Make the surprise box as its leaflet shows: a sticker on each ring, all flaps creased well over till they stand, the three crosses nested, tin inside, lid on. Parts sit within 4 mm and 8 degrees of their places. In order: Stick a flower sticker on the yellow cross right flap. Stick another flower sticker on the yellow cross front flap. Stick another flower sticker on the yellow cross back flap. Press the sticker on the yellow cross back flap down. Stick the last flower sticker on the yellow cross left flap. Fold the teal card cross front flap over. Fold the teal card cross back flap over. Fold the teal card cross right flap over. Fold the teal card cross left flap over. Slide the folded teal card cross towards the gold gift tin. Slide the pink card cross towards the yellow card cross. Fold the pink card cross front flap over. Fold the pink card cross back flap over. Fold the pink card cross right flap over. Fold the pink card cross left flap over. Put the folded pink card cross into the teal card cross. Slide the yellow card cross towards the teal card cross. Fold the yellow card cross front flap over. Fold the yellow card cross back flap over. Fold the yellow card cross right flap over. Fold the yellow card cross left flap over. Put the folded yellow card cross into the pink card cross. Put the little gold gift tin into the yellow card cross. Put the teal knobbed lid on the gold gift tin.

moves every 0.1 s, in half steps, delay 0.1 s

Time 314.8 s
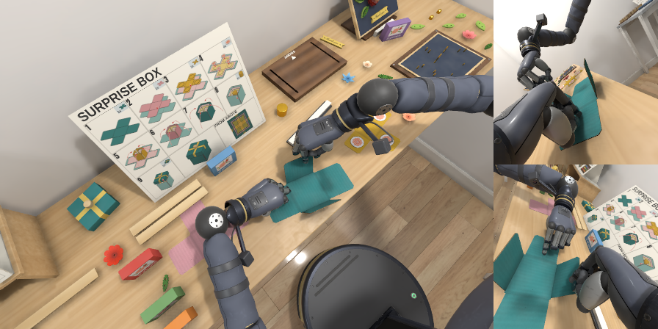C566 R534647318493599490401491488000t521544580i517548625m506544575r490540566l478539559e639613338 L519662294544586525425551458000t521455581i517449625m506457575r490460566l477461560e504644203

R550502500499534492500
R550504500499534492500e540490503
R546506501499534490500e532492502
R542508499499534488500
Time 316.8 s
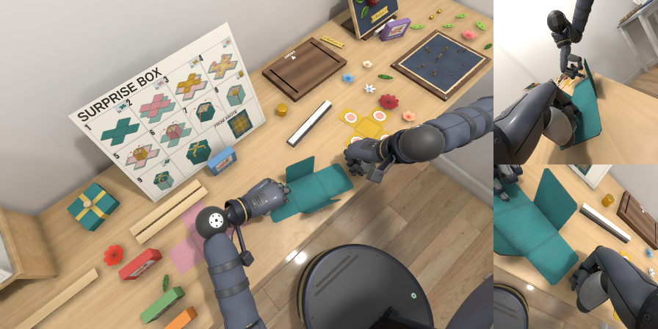C566 R569661314514597479439525575000t521544580i517546624m506544575r490540566l478539559e652619335 L519662294544586525425551458000t521455581i517449625m506457575r490460566l477461560e504644203

R490506495i500503501
R488504495i499503501
R484504495i499505502
R482504495
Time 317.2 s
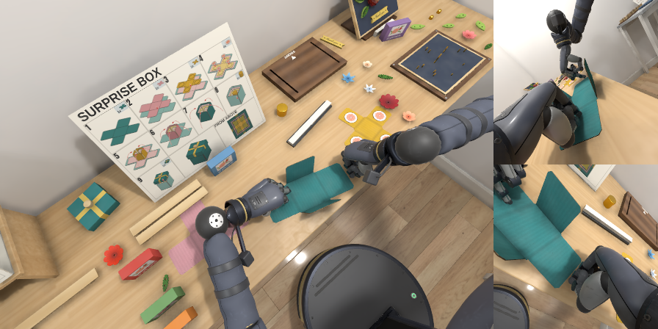C566 R567661312514597479439525575000t521544580i518544623m506544575r490540566l478539559e649619335 L519662294544586525425551458000t521455581i517449625m506457575r490460566l477461560e504644203

R486504497i499506502
R488502497
R486496495i499508503
R486490495i499507502
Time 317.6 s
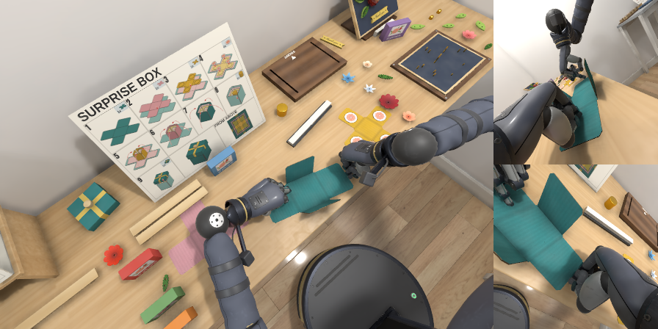C566 R566661312515597479440526575000t521544580i518544623m506544575r490540566l478539559e648620335 L519662294544586525425550458000t521456581i517451625m506457575r490460566l477461560e504644203

R488486497i499507502
R490482497i499504501 Li499494501
R488474497
R488468497i500497499 Li499495501
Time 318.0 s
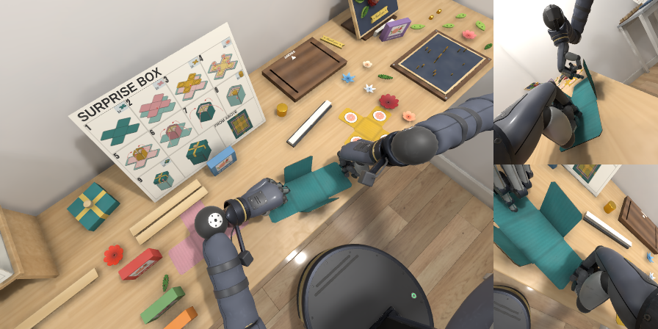C566 R564658311515597479439525575000t521544580i517552625m506544575r490540566l478539559e646619335 L519662294544586525425551458000t521456581i517450625m506457575r490460566l477461560e504644203

R486466495i501496499
R486470495i501496499
R502482504
R521498513i500499500
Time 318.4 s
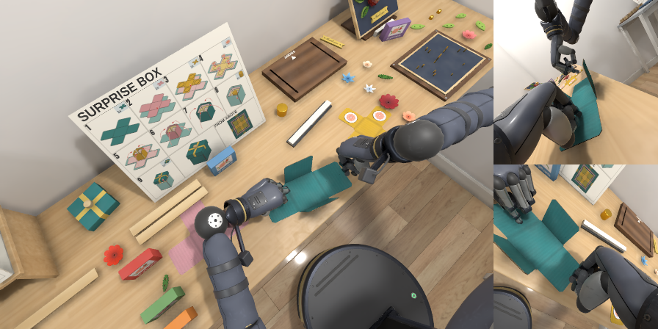C566 R561651310514597479439525575000t521544580i517548625m506544575r490540566l478539559e641617336 L518662294544586525425551458000t521456581i517450625m506457575r490460566l477461560e504644203

R533526516
R531548516
R517546511i500501500
R504534504 Li499495501
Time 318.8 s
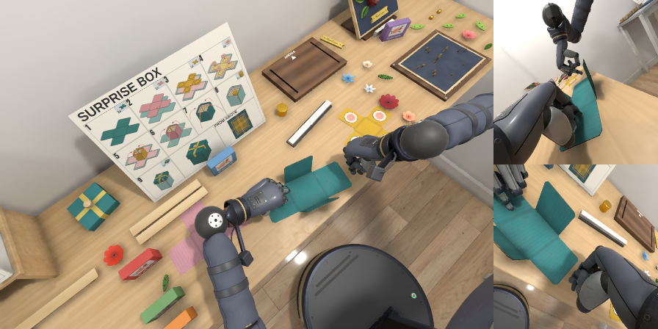C566 R568657313515597479439525575000t521544580i518547624m506544575r490540566l478539559e649618336 L519662294544586525425551458000t521456581i517450625m506457575r490460566l477461560e504644203

R498518500
hold
Ri499502501
hold
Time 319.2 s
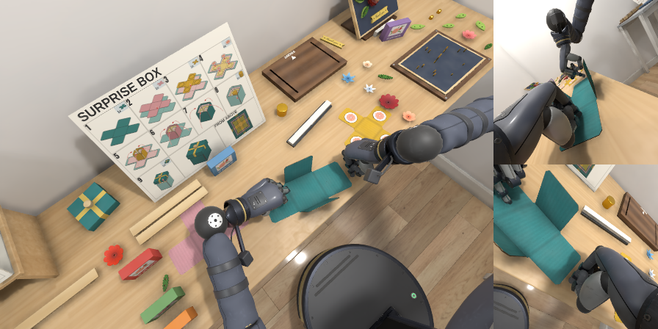C566 R568660313514597479439525575000t521544580i518546624m506544575r490540566l478539559e651619335 L519662294544586525425551458000t521456581i517450625m506457575r490460566l477461560e504644203

Li499495501
hold
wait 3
R503496508500498500500
R505492512500496500500
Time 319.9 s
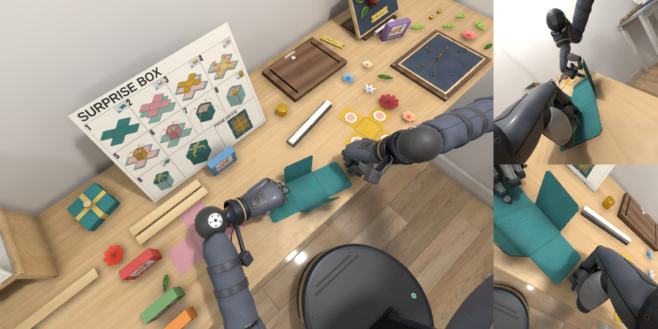C566 R568660313515597479439525575000t521544580i517548625m506544575r490540566l478539559e651619335 L519662294544586525425551458000t521456581i517450625m506457575r490460566l477461560e504644203

R503504510
R498516504
R496514500
R492506499e492498503
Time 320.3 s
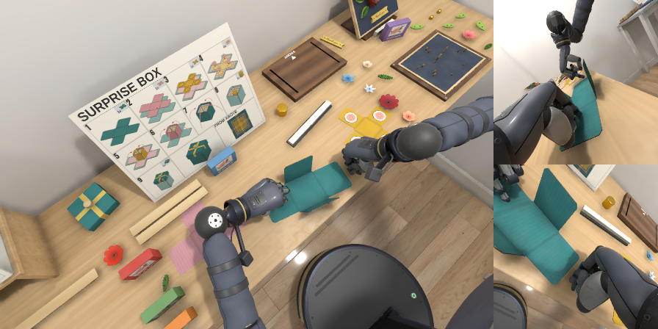C566 R568661315515597480438525574000t521544580i517547624m506544575r490540566l478539559e652619335 L519662294544586525425551458000t521456581i517450625m506457575r490460566l477461560e504644203

R490506495
R488504495
R484504495
R483504493
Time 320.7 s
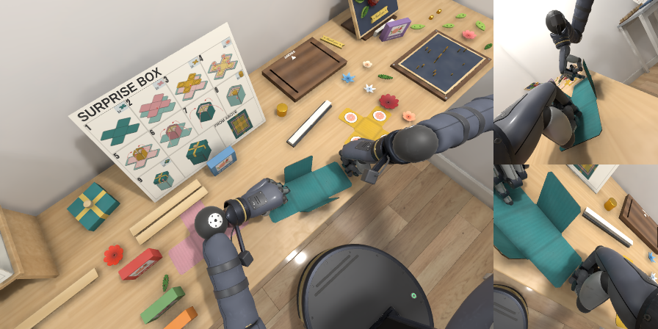C566 R566661313515597480438525574000t521544580i518545624m506544575r490540566l478539559e650619335 L519662294544586525425551458000t521456581i517450625m506457575r490460566l477461560e504644203

R488502495
R488500495i499504501 Li499494501
R488496495i499505502
R485490493i499504501
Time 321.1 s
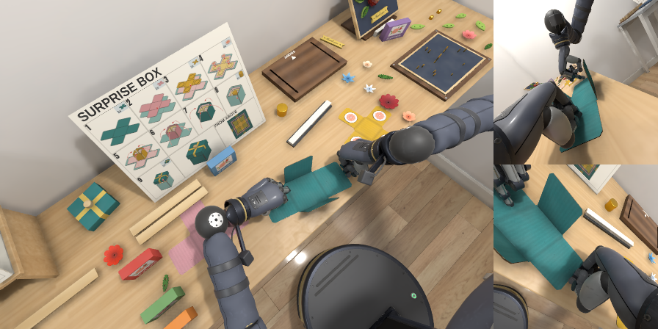C566 R565661313516597480438526574000t521544580i518545623m506544575r490540566l478539559e647620335 L519662294544586525425550458000t521456581i517451625m506457575r490460566l477461560e504644203

R486486495 Li499493501
R486482495 Li498491502
R483474493i499505502 Li498490502
R479466491i499506502
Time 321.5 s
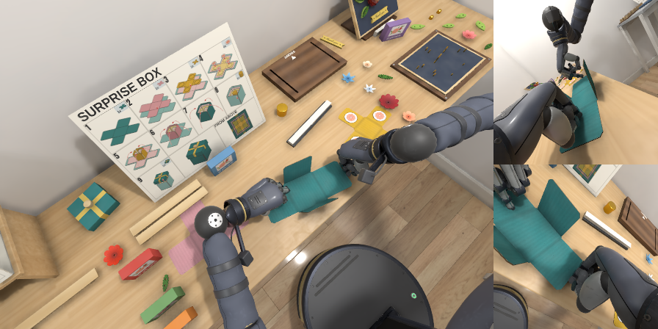C566 R564658313516597480438526574000t521544580i518545623m506544575r490540566l478539559e646619335 L518662294543586525425550458000t521456581i517452625m506457575r490460566l477461560e504644203

R475464488
R471466486i499505502 Li498489502
R469472486i499507503
R473478486
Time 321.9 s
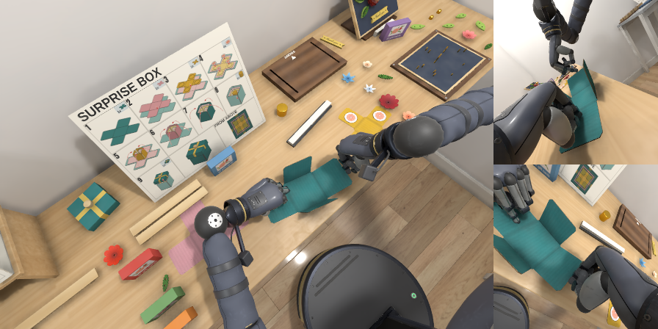C566 R561650311515597480438525574000t521544580i518543623m506544575r490540566l478539559e641617336 L518662294543586525425550458000t521456581i517451625m506457575r490460566l477461560e504644203

R494490494i499507502
R517508507498500500500i499508502
R538536519i499506502
R546556523e568508497
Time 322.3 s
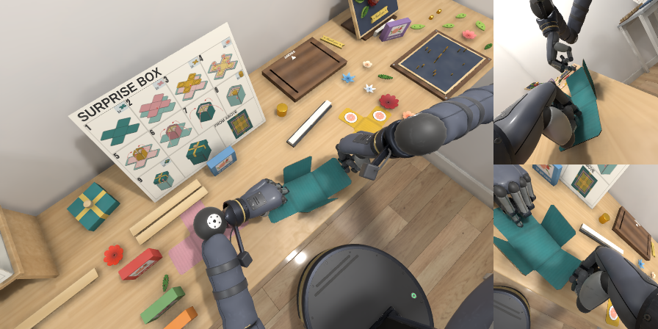C566 R561649311515597479438525574000t521544580i517549624m506544575r490540566l478539559e640616337 L518662294544586525425551458000t521455581i516447626m506457575r490460566l477461560e504644203

R531558516i500498500 Li499494501
R508546505i500496499 Li499494501
R498528500i500497499 Li499495501
hold
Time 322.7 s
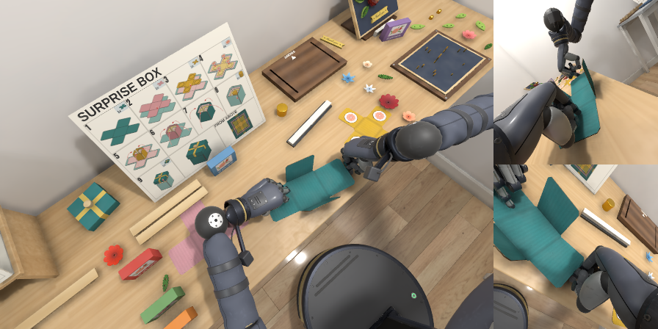C566 R567660314515597479438525574000t521544580i517548624m506544575r490540566l478539559e650619335 L518662294544586525425551458000t521455581i516444627m506457575r490460566l477461560e504644203

Li500499500
Li500501499
R498500500i500502501 Li500501499
R496500498 Li500499500
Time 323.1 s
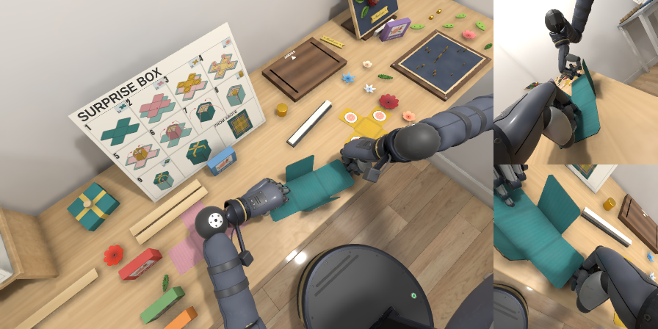C566 R567660314515597479438525574000t521544580i517547624m506544575r490540566l478539559e650619335 L519662294544586525425551458000t521455581i516446626m506457575r490460566l477461560e504644203

R494498498500502500500 Li500501499
R494492498 Li500501499
R492484497 Li500501499
R486472495498500504500 Li500501499
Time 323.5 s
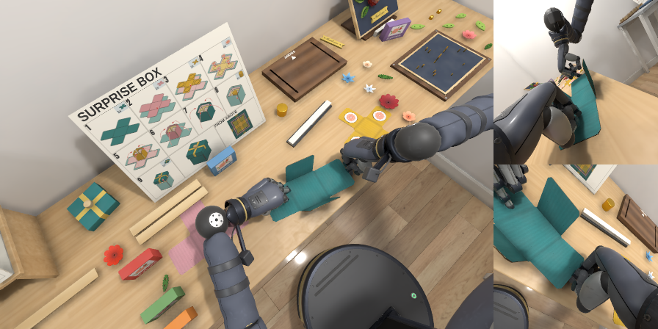C566 R566658313515597479439525575000t521544580i517547624m506544575r490540566l478539559e649619335 L519662294544586525425551458000t521455581i516448626m506457575r490460566l477461560e504644203

R481464491499500508500i499502501
R475462488503500514500 Li500502499
R467464484509502519500
R458470479514502521500
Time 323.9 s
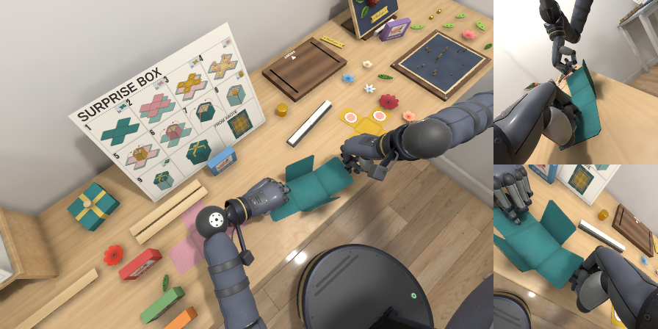C566 R561650311504598482437517576000t521544580i517547624m506544575r490540566l478539559e645618336 L519662294544586525425551458000t521455581i517448626m506457575r490460566l477461560e504644203

R452476475514502521500
R448486472508504527500
R448494472504504534500i499503501e485522487 Li500502499
R452502477503504536500
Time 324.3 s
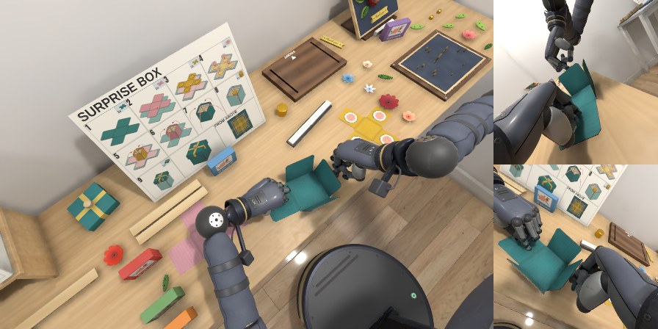C566 R551647306487598488437501578000t521544580i517548624m506544575r490540566l478539559e640620334 L519662294544586525425551458000t521455581i517448626m506457575r490460566l477461560e504644203

R457508481503506536500
R461518483498506532500 Li501503499
R465528483494504527500
R469530486493502519500
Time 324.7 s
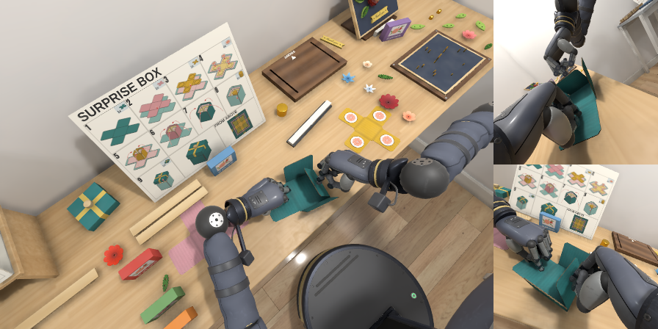C566 R540650301460591489443485580000t521544580i517550625m506544575r490540566l478539559e640629329 L519662294544586525425551458000t521455581i517448626m506457575r490460566l477461560e504644203

R477530492i500499500 Li500503498
R502536502498500502500e520508495
R527540512i500499500e546502501
R537534517i500499500e552500500
